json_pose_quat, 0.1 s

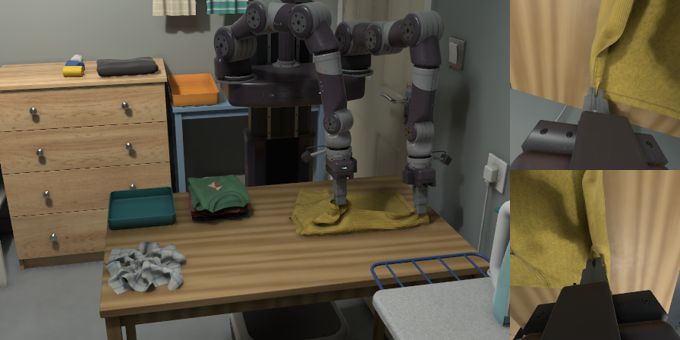R 417 40 87, 8 4 -100, 100 -1 8, 4. L 441 271 46, 19 2 -98, -98 1 -19, 4. Base. Camera 1830 -474 792, -91 18 -38, 19 98 -1
{"right": {"position": [0.417, 0.040, 0.087], "rotation": [0.014, 0.708, 0.704, 0.046], "gripper": 0.004}, "left": {"position": [0.441, 0.271, 0.046], "rotation": [0.076, -0.701, 0.707, -0.058], "gripper": 0.004}, "base": [0.000, 0.000, 0.000]}

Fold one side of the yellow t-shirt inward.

{"right": {"position": [0.403, 0.038, 0.080], "rotation": [0.020, 0.707, 0.703, 0.066], "gripper": 0.006}, "left": {"position": [0.435, 0.271, 0.044], "rotation": [0.101, -0.699, 0.704, -0.074], "gripper": 0.006}}
